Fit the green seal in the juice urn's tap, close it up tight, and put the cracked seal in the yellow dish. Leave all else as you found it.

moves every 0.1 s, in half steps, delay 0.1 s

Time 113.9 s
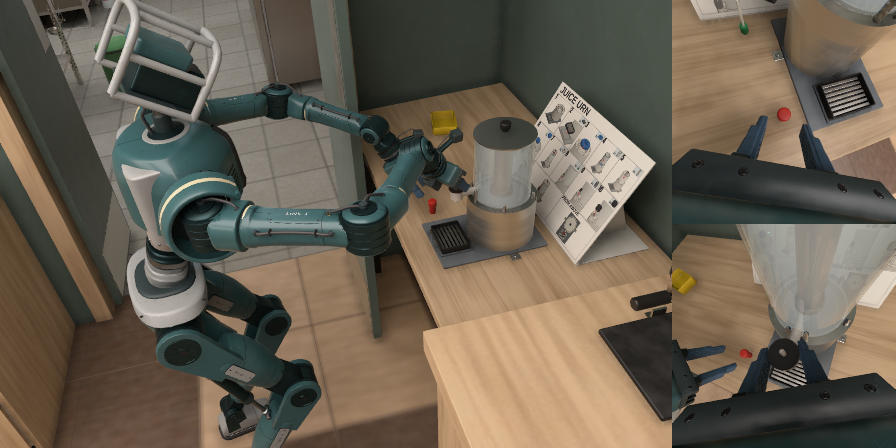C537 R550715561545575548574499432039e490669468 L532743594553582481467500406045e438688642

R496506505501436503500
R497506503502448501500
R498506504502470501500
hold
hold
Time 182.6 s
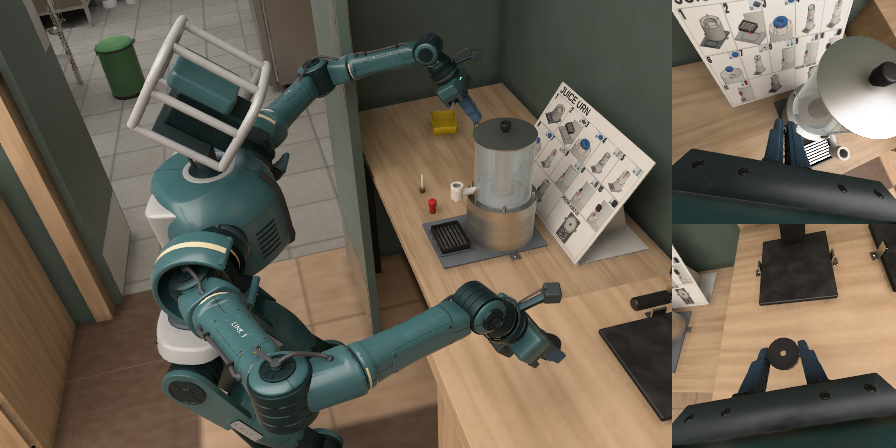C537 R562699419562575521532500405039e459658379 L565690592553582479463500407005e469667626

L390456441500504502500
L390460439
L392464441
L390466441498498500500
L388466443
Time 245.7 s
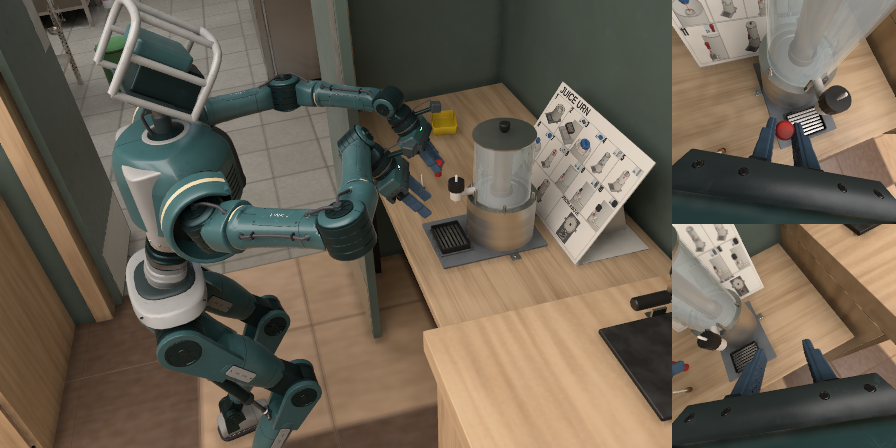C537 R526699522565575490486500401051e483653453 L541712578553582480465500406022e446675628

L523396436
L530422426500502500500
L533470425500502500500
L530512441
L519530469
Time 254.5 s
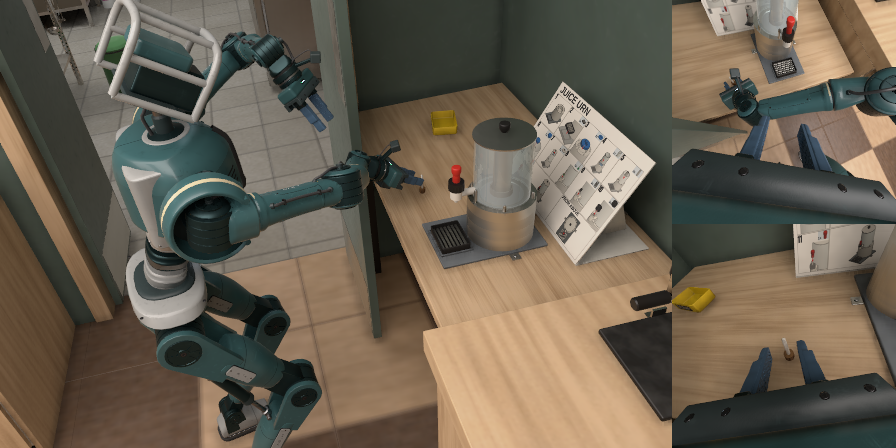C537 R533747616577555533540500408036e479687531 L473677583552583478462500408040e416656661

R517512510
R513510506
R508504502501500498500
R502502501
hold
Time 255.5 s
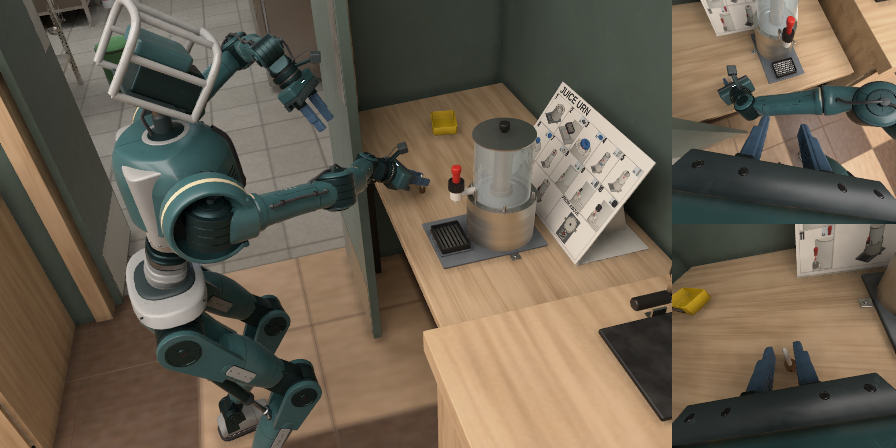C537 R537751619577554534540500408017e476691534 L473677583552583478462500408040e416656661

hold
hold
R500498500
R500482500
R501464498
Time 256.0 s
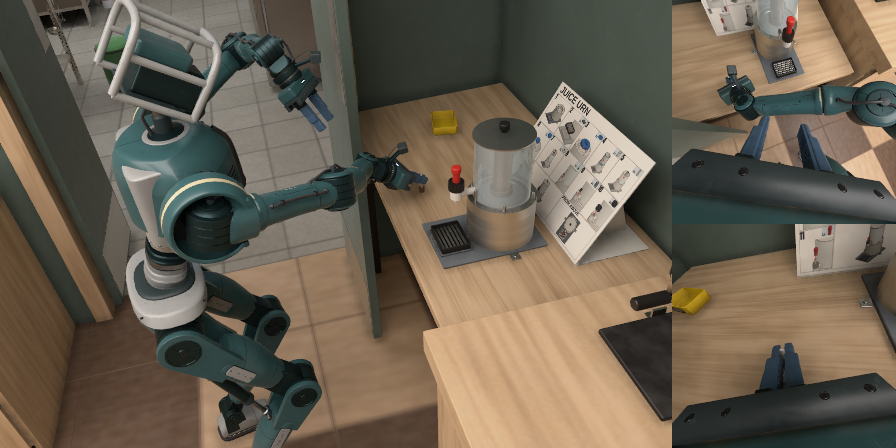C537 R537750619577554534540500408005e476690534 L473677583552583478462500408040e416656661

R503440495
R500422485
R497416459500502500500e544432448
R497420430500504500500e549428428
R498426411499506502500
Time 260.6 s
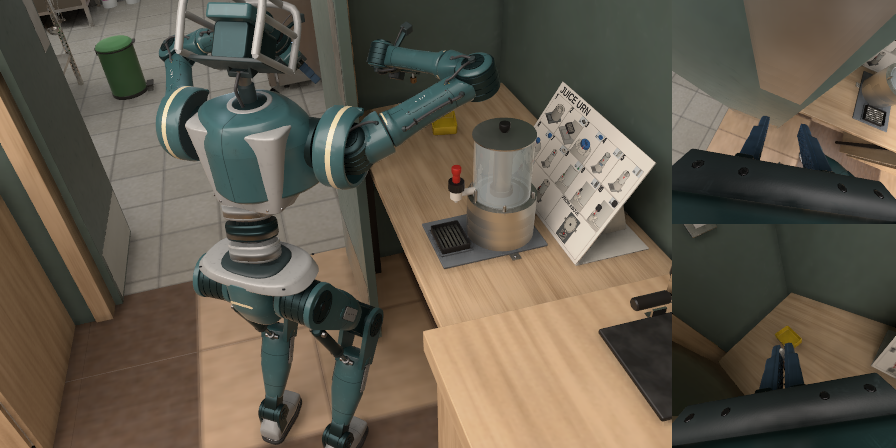C537 R537682658546554570584500445005e558647561 L466677649553583519534500406040e372656669

hold
hold
R509518516500502500500
R520540533500506500500
R531564554500510500500
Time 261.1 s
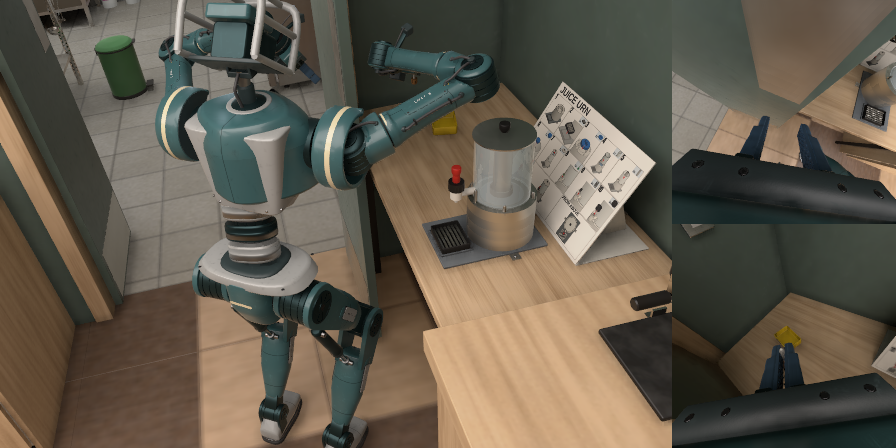C537 R539685660548554569582500443005e558648564 L466677649553583519534500406040e372656669

R537580567500514500500
R542590574500514500500e479536569
R543590575500514500500e475538569
R544590575502514499500e470546569
R544590575502514499500e466556569
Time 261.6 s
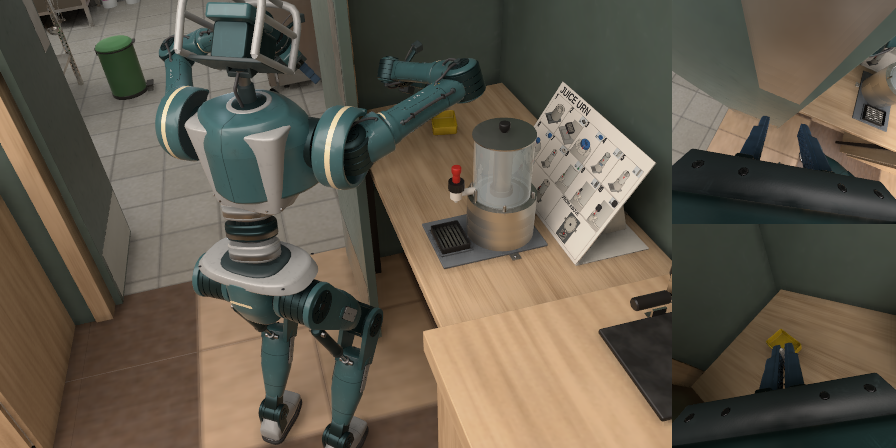C537 R549705677555554563575500434005e554656578 L466677649553583519534500406040e372656669

R544592575500514500500e458556570
R543588575500514500500
R540588574502514499500
R538582571502514499500
R531570559500512500500
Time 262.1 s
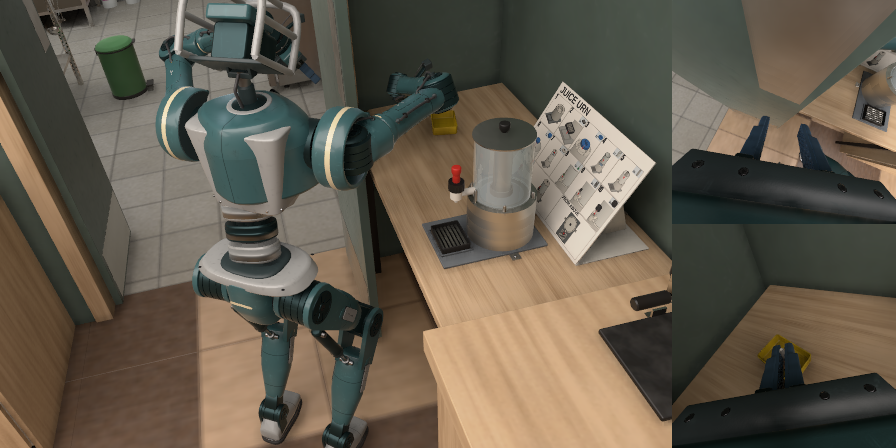C537 R561731698564554555565500424005e538675599 L466677649553583519534500406040e372656669

R522550543500508500500
R515528524
R507512512503502501500
R502504506
hold
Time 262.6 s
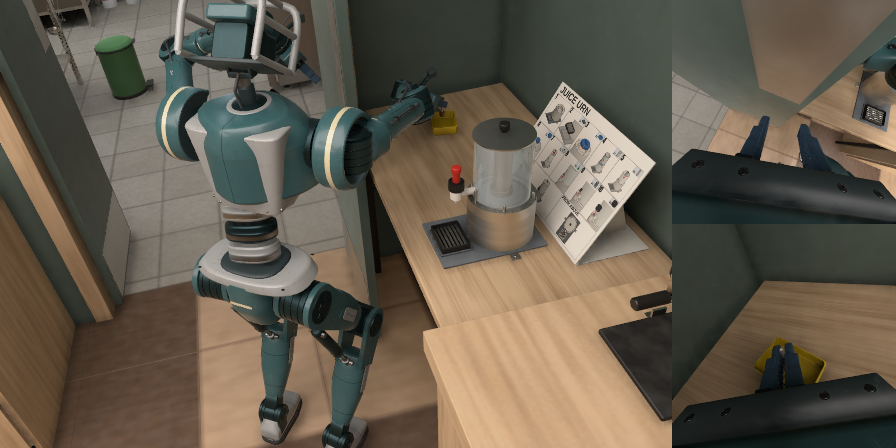C537 R565738705566554552562500421005e529683606 L466677649553583519534500406040e372656669

hold
hold
hold
R504506509
R508516518
R505532517
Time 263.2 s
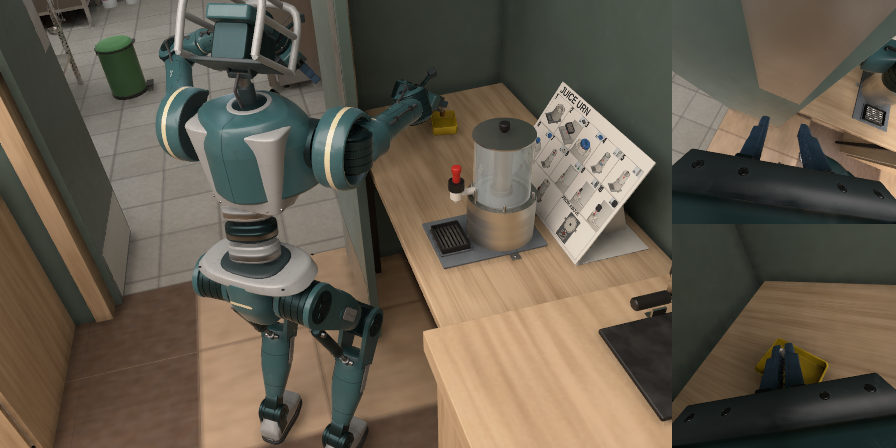C537 R566739706566554552562500421005e528684606 L466677649553583519534500406040e372656669

R504538509499500498500
R501534502
R500524500
hold
hold
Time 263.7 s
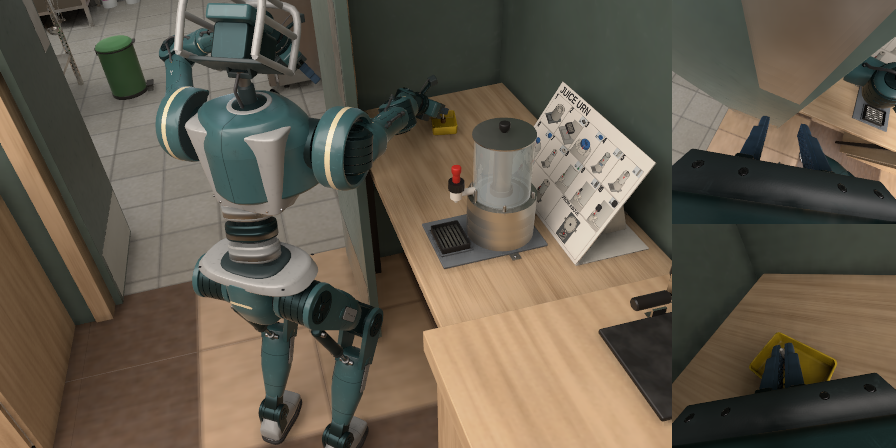C537 R566747707566554552562499421005e517692610 L466677649553583519534500406040e372656669

R500500500
R500500500
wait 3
Re497510497
hold
R502500499e498514496
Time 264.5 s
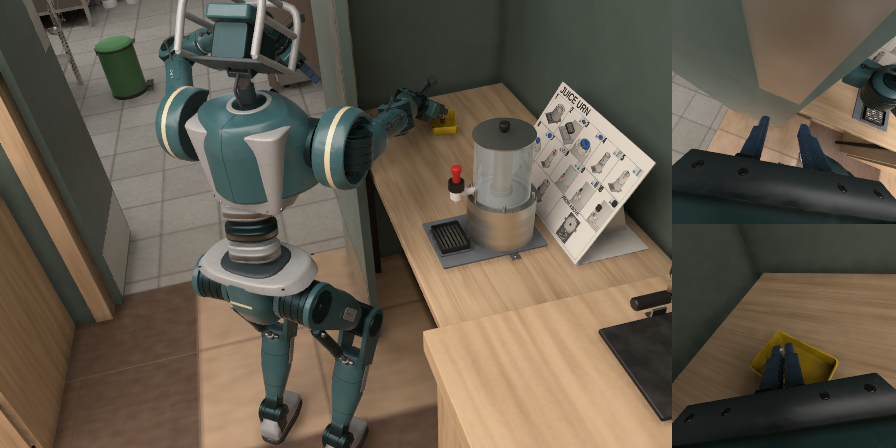C537 R566747707566554552562500421005e517693609 L466677649553583519534500406040e372656669

Re498514496
hold
R500504500
R500508500
R498512501
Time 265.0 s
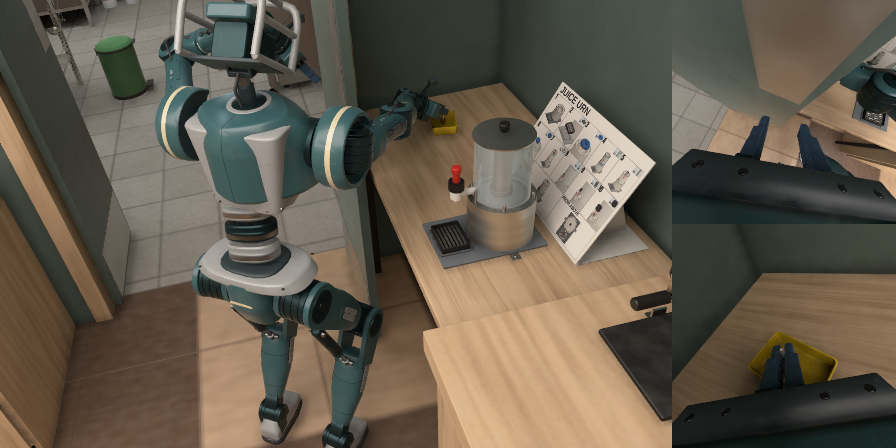C537 R567748707566554552562499421005e516695609 L466677649553583519534500406040e372656669

R498510501
R498508501
R500510500
R500510500
R500500500e509500496
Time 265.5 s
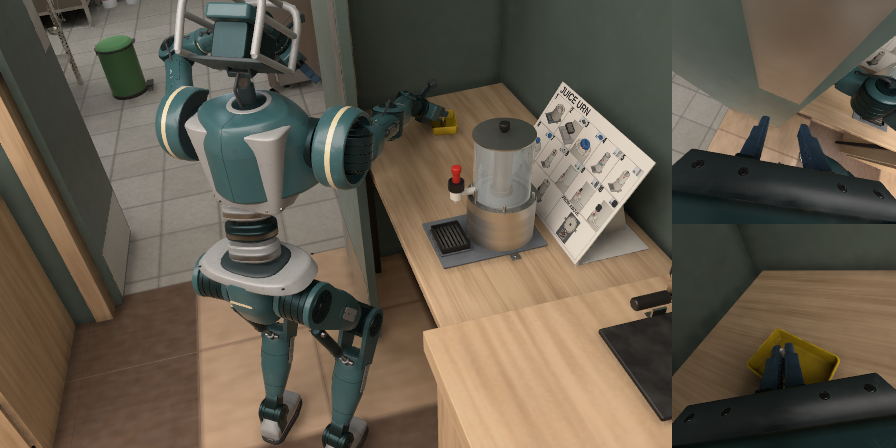C537 R567750708567554552562499421005e511696611 L466677649553583519534500406040e372656669

Re522500491
hold
R499500498
hold
hold
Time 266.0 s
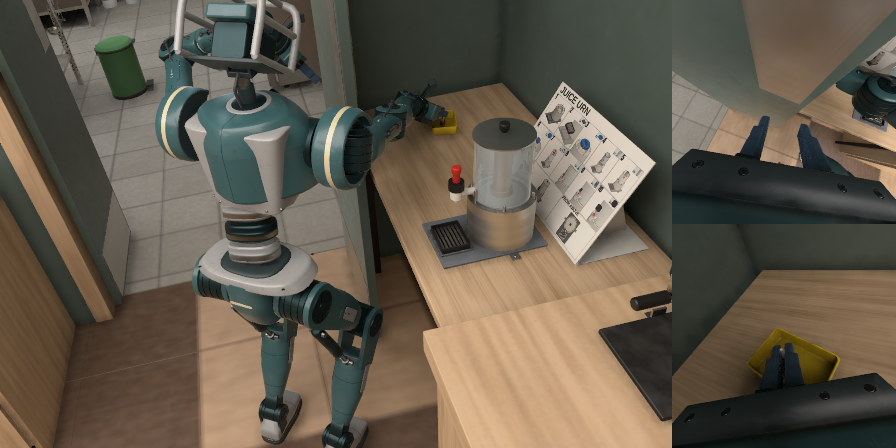C537 R566750707566554552562499421005e513696610 L466677649553583519534500406040e372656669

R500500500500500500526
hold
hold
hold
hold
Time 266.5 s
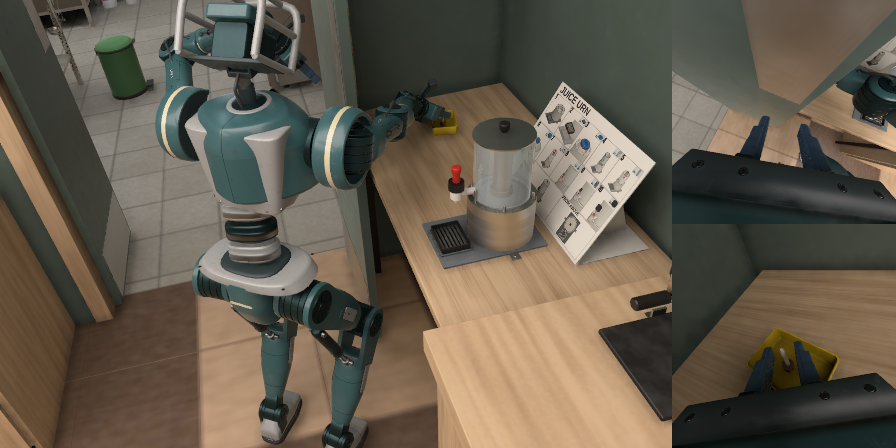C537 R566750707566554552562499421031e513696610 L466677649553583519534500406040e372656669

hold
R500498500
R494488496
R490476491e561478481
R482456484e575458477
R476440480e571440477
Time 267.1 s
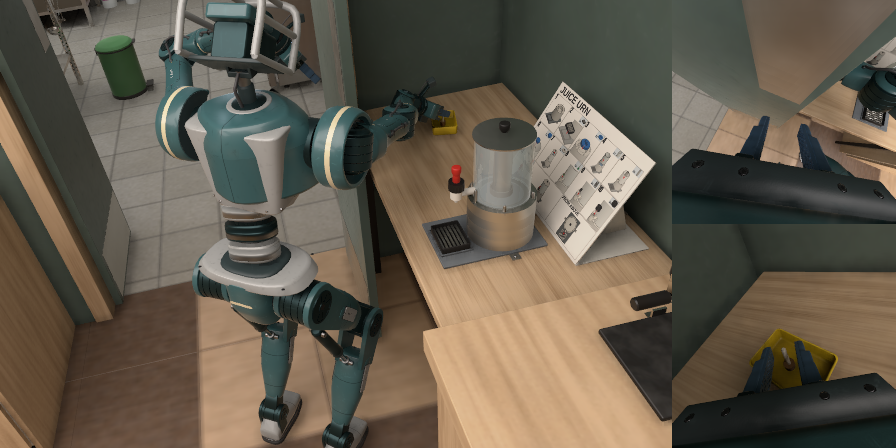C537 R565746706567554552562499421031e524692606 L466677649553583519534500406040e372656669

R475424476e563432480
R477418477e549436484
R482428484
R487448490
R491472495
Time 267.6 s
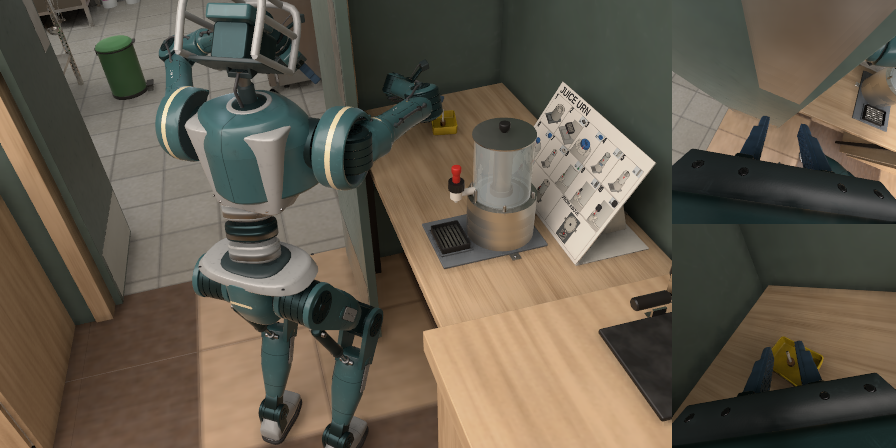C537 R559728701566554552562500421031e536678602 L466677649553583519534500406040e372656669

hold
hold
R501500502
hold
hold
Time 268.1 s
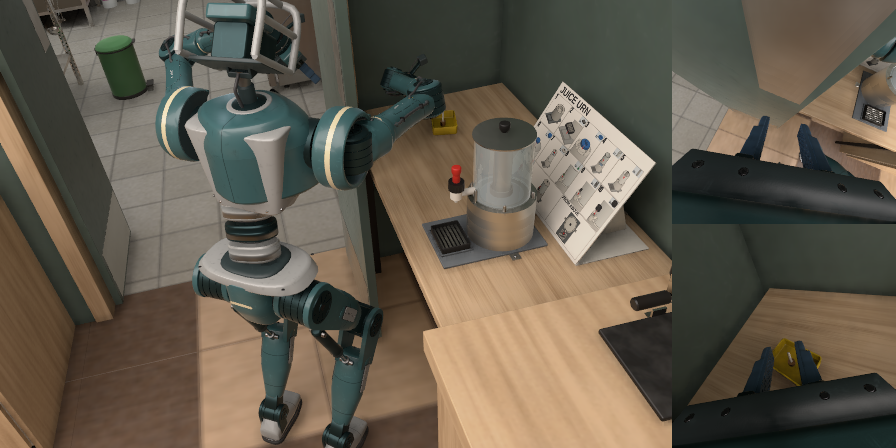C537 R558725701566554552562500421031e536678601 L466677649553583519534500406040e372656669

hold
hold
hold
hold
hold
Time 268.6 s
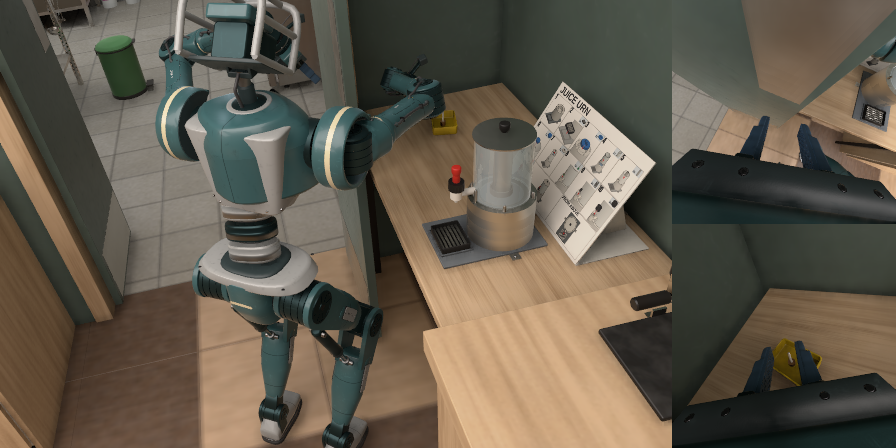C537 R558725701566554552562500421031e536678601 L466677649553583519534500406040e372656669

done
